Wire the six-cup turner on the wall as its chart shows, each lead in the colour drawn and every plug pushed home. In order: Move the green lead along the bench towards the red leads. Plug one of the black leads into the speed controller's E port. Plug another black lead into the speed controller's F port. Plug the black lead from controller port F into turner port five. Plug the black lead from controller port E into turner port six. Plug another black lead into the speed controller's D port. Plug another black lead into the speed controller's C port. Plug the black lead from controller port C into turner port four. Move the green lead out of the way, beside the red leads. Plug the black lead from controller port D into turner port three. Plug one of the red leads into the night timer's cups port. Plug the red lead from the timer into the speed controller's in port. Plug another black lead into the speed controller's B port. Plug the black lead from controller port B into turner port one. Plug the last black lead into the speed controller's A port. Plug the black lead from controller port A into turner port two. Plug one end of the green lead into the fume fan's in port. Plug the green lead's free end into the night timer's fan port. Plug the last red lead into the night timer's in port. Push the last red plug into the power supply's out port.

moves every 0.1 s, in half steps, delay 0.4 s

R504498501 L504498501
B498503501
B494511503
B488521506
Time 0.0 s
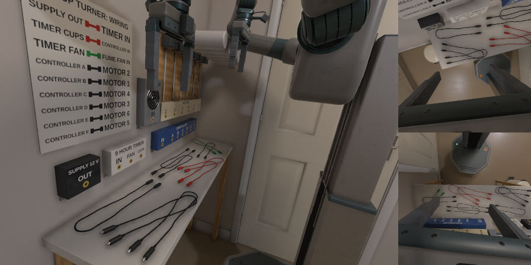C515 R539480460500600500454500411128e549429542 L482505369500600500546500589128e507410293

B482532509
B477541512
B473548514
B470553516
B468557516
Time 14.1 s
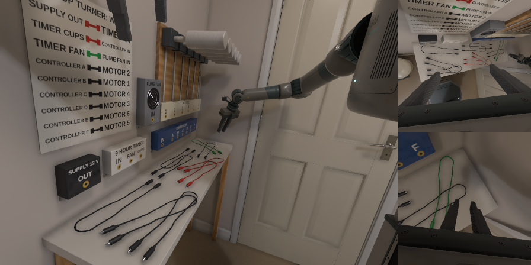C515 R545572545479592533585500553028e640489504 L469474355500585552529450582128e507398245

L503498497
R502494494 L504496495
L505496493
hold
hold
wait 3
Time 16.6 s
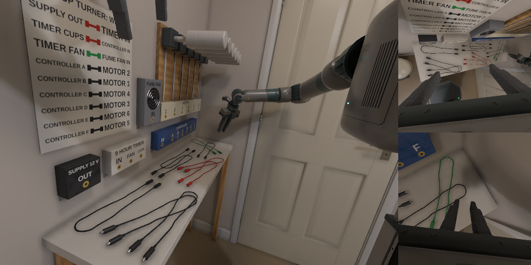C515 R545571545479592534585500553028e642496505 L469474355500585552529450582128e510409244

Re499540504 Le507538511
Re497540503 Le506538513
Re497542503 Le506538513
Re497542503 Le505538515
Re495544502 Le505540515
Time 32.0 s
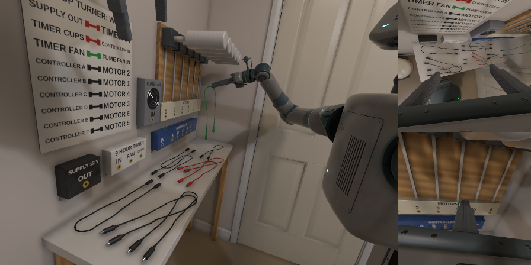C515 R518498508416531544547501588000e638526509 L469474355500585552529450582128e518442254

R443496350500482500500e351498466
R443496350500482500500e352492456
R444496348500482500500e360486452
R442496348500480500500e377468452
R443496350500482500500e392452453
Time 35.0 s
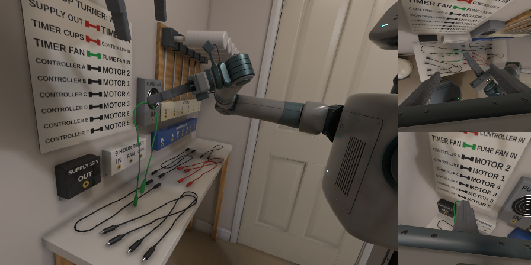C515 R466516383409542502502501600000e536515460 L469474354500585552529450581128e518442254

R555596573499510485500e553518561
R549596577499508485500
R543596581498508482500
R541596582498508482500
R539594582497508484500e576552561
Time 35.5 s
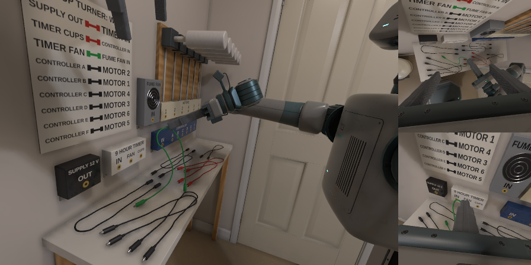C515 R481538397414551509511501599000e547516474 L469474354500585552529450581128e518442254

R539594582499508485500e580550560
R539594582498508487500e585546558
R539596582497508484500e589546555
R537594581496508486500e591550549
R537594581496506486500e595546544
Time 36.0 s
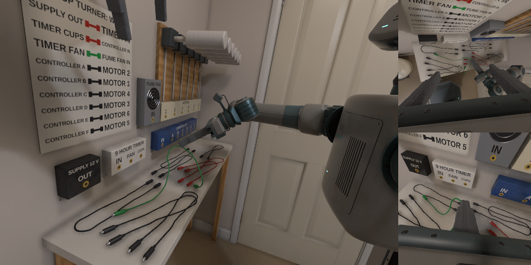C515 R489559414421560513516501599000e561527487 L469474354500585552529450581128e518442254

R536590577498506487500e588542538
R535584574498506487500e582530531
R532576565498506489500e572522526
R529566557497506490500
R523554544499504491500
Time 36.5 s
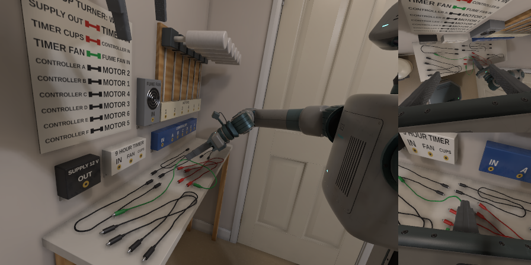C515 R496577429428568515521501598000e576535496 L469474354500585552529450581128e518442254

R517540536498504493500
R512524521
R507510509499502497518
R503502503500500500500
R502498501
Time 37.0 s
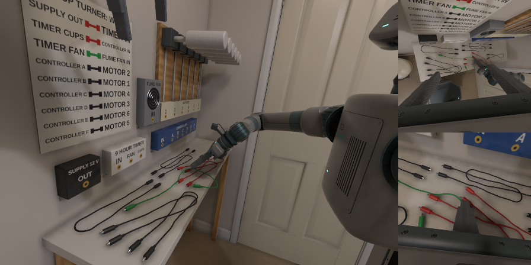C515 R502592442434573517525500597000e592540502 L469474354500585552529450581128e518442254

hold
R503494499
R510478497
R517458495
R522446493
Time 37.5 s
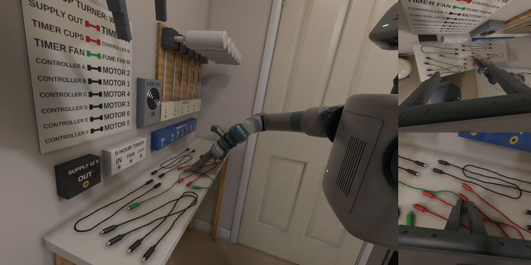C515 R503594444435574517525501597018e595541502 L469474354500585552529450581128e518442254

R524444492
R520450492
R517460495e499476504
R511474498e497480501
hold
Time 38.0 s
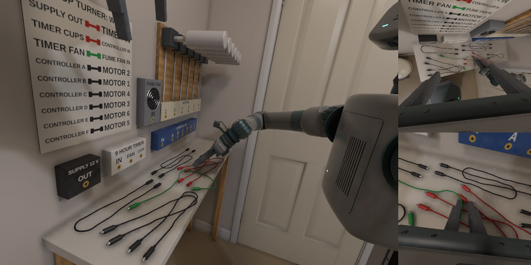C515 R506587443435574516525501597018e596537503 L469474354500585552529450581128e518442254

hold
hold
R501498498
hold
R503486510500492500508
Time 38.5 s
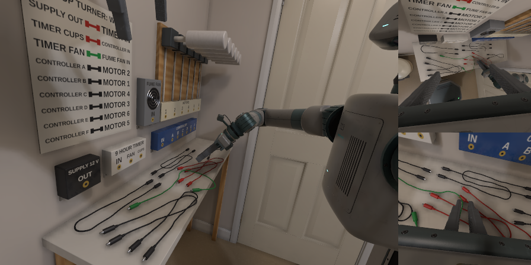C515 R508582443435574517525501597018e596534504 L469474354500585552529450581128e518442254

R505464527500476500500
R509438552502460501500
R516422569501446503500
R519422579499440504500e664432522
R517436583499440504500e647446512
R515452584498444506500
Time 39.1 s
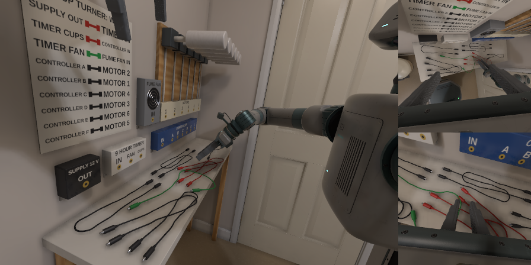C515 R508579445434574512518500598026e599532505 L469474354500585552529450581128e518442254

R515470584499448504500
R514482586499450504500
R516490586499452504500
R518500587499450504500
R518512587499448504500
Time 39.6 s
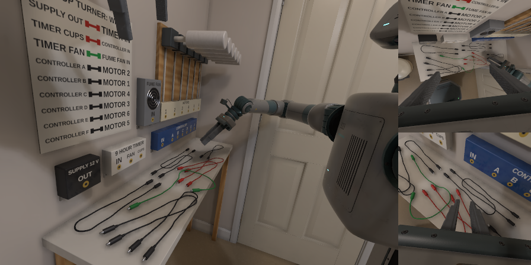C515 R511566464435574482474500597026e634519510 L469474355500585552529450581128e518442254

R518524587499444504500
R518542587499440504500e444532503
R520562588499436504500e423544502
R520576581499438504500
R518582570499444504500
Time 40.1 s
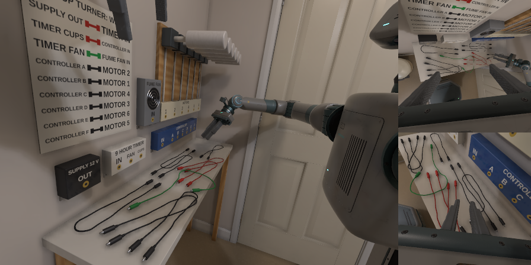C515 R514567481443572461444501583026e639519509 L470474355500585552529450581128e518442254

R512578549499458502500
R510570527502474501500
R507548511503486499500
hold
R503508499
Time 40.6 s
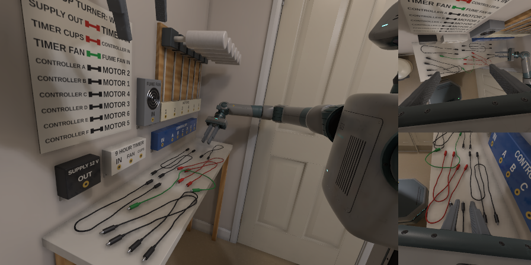C515 R518581499462570439415500553026e625527509 L469474355500585552529450582128e518442254

hold
hold
hold
R490506475
R478514454502500501500
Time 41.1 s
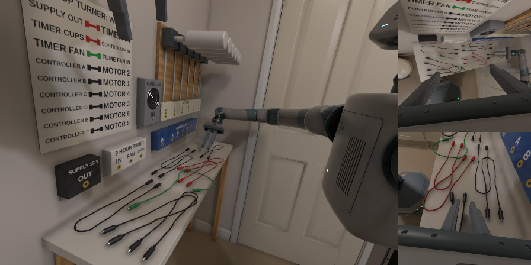C515 R519589502468570436411500545026e617532509 L470474355500585552529450582128e518442254

R473526444
R476532449
R484536467
R492534480
R498522493
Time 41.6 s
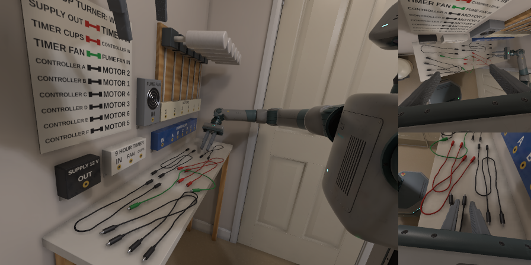C515 R516590498468570436411500545026e616532508 L470474355500585552529450582128e518442254

R501510496
hold
hold
R501496498500500500474
hold
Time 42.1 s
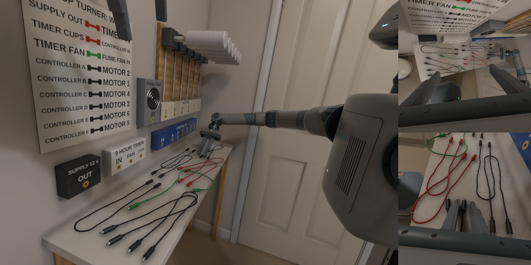C515 R514597493468570437411500545026e615535508 L469474355500585552529450582128e518442254

hold
hold
hold
hold
R501470498500508500500
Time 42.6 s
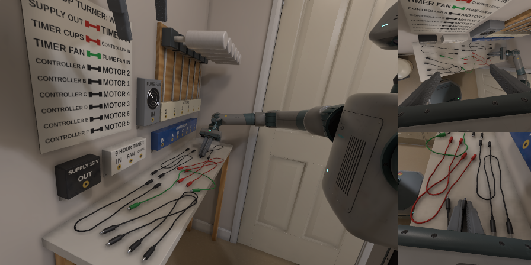C515 R514597493468570436411500545011e615536508 L469474355500585552529450582128e518442254

R501442498500518500500
R499416502502536501500
R501408504500552500500
R500406513500564500500
R498410523497568501500
R497414537499570502500
R497422550499570502500
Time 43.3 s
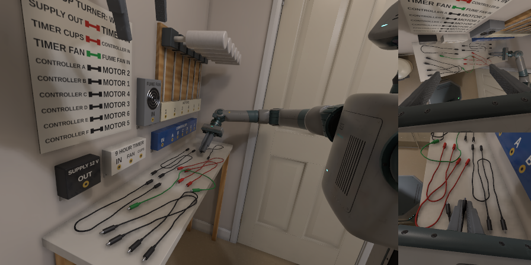C515 R513587493458571444420500559011e624530509 L469474355500585552529450582128e518442254

R497436561499572502500
R498452571499572502500
R499470580499572502500
R500484589499572502500
R499496593500572500500
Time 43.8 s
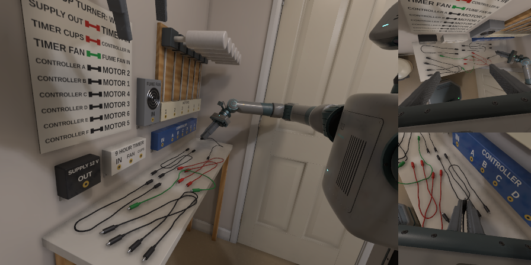C515 R513570502436571471459500591011e640522509 L469474355500585552529450582128e518442254

R498500595500570500500
R489508590500564500500e473502505
R477514581502556501500e455504507
R461520562502540501500
R453522543
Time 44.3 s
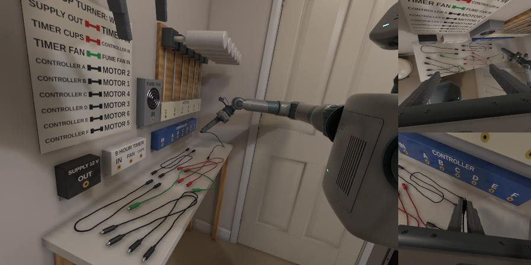C515 R512567520430571506509500600011e645520508 L469474355500585552529450582128e518442254

R462516523500510500500
hold
hold
hold
hold
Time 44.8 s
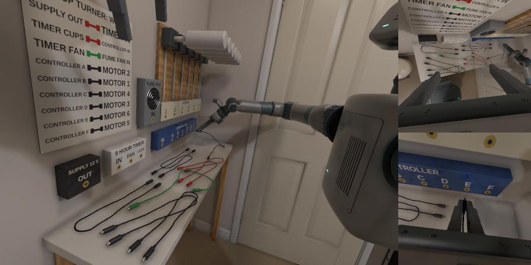C515 R505571533434571524535501594011e635522510 L469474355500585552529450582128e518442254

hold
R491498501
R482498504502502501500
R476496506
R475496506
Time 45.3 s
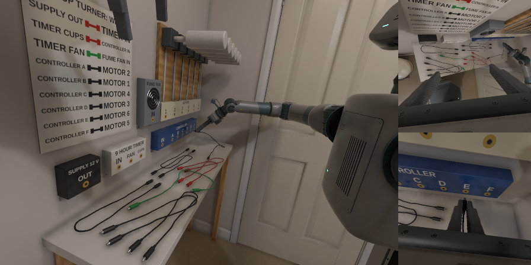C515 R504572534434570525536500593011e634522510 L470474355500585552529450582128e518442254

R474496508
R474496508
R471496509
R469496508
R471496509
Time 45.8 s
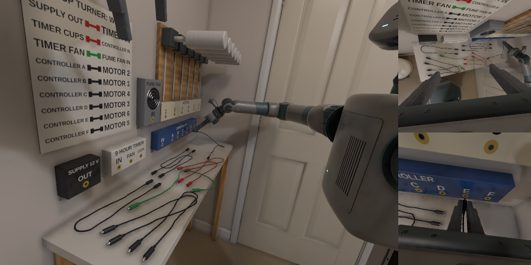C515 R500572535434570526536500593011e630523510 L469474355500585552529450582128e518442254

hold
hold
hold
R496496501
R505498498
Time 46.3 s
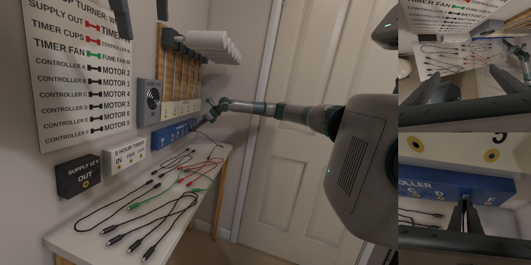C515 R497572536435572525536500593011e625524510 L470474355500585552530450581128e518442254

R508496496
hold
R504496495
hold
hold
hold
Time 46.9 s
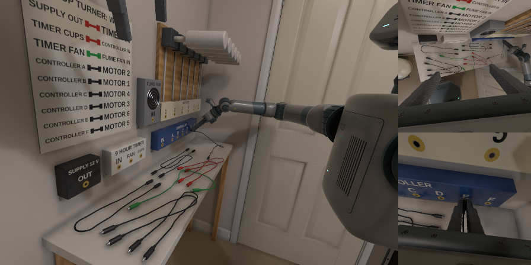C515 R497572536434571526536500593011e626524510 L469474355500585552529450582128e518442254

R501496496
R499498496500498500512
hold
hold
hold
R505494498500502500500
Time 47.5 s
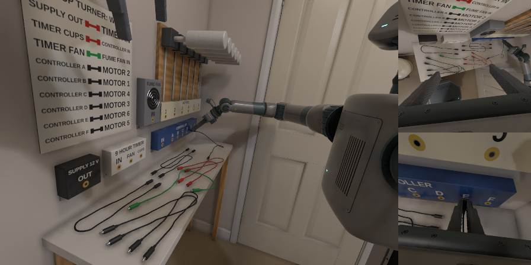C515 R497572536434570526537500593011e627524510 L469474355500585552529450582128e518442254

R529474489500506500500
R559450478500512500500
R591440465502530501500
R605446450502548501500
R579470428503564503500
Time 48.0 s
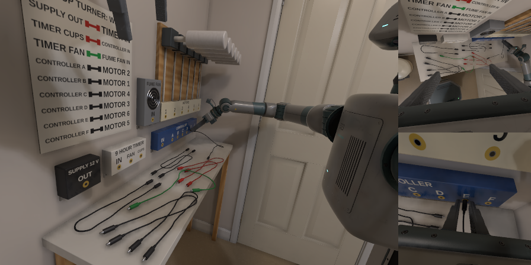C515 R497572536434570526536500593023e627524510 L469474355500585552529450582128e518442254

R539494408503570503517e433508504
R490520397503572503500e357522502
R457536395505572504500 Le496500505
R436558411505572504500e277552470
R427576430506570502500e276560450
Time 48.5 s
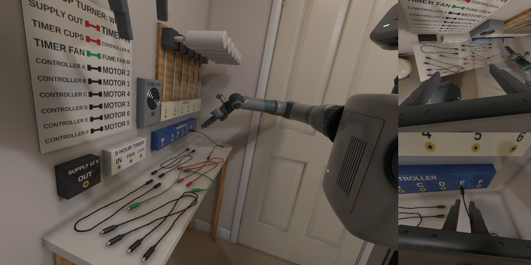C515 R514563527443569544561500579025e637521509 L470474354500585552529450581128e518442254

R429592449504562501500e304544443
R433592468504552501500e334518441
R446578485504534501500e378498450
R457562495504520501500e418494462
R476540502502508501500e453496477
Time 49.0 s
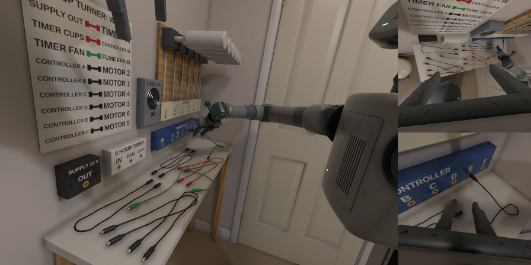C515 R504574509471567568592500539040e602528507 L469474355500585552529450582128e518442254

R489520500
hold
hold
hold
hold
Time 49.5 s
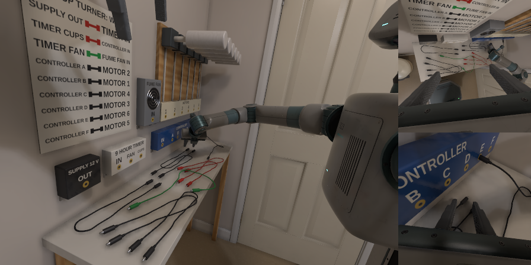C515 R494588507486565574598500519040e578529497 L469474354500585552529450581128e518442254

hold
hold
R502498501
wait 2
R499506521508504501492
R494514540516508503500
R492526552522510504500e476514485
R491530548520508503500e470506483
R495532532516506502500e474504484
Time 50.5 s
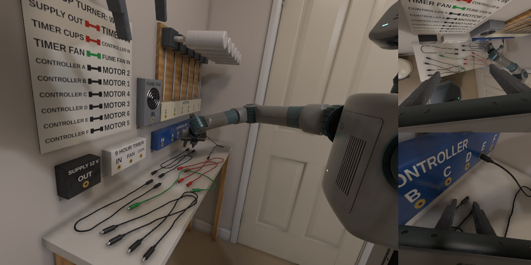C515 R494589507485565574598500520040e577529497 L469474354500585552529450581128e518442254

R498528516
R502520505
hold
hold
hold
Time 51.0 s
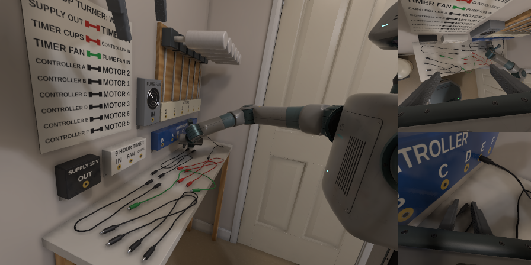C515 R492594516489556582599500514032e573531495 L469474355500585552529450582128e518442254

R501498498499500502468
hold
hold
hold
hold
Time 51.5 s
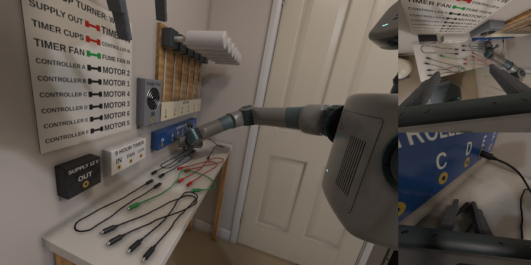C515 R492597517489554583599500513032e573532494 L469474354500585552529450581128e518442254

hold
R517480495500496500500
R532460488500490500500
R553430483500478500500
R566410481500466500500
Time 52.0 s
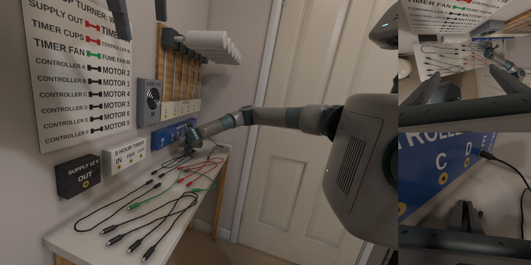C515 R492597516489554583599500513011e573532494 L469474354500585552529450581128e518442254

R565390491500454500500
R554376504500448500500e650430556
R537366522501446498500e656434545
R526364535501444498500e663442532
R525374554500442500500
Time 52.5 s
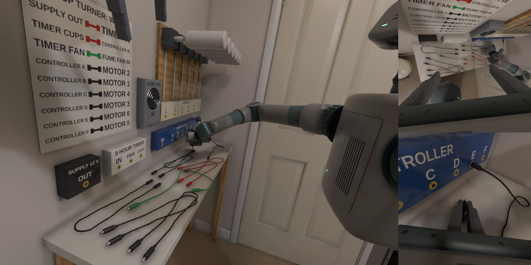C515 R500586514477554581596500527011e583527500 L469474354500585552529450581128e518442254

R530392570500440500500
R537432592499438502500
R543476605501440503500
R543524605501442504500
R536558596501446504500
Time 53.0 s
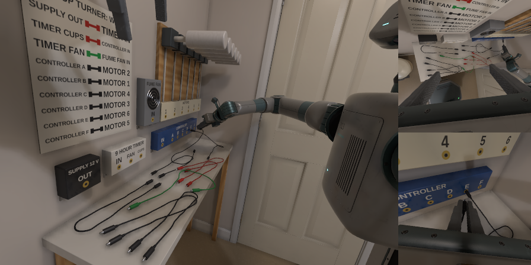C515 R507560520448555565578499563011e616514509 L469474354500585552529450581128e518442254

R516572580501456503500
R495570566501466503500
R474556548501480503500
R463540533
R471520517
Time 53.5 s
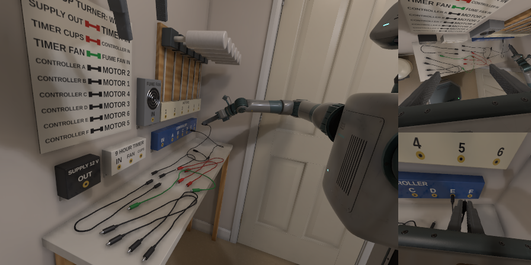C515 R515563542425555536543500590011e650517507 L470474355500585552529450582128e518442254

R485506507
hold
hold
hold
hold
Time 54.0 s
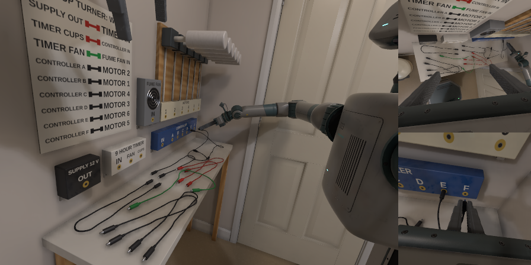C515 R510571549421554529535500594011e645518508 L469474355500585552529450582128e518442254

hold
hold
R499498496
hold
R499498496500498500500
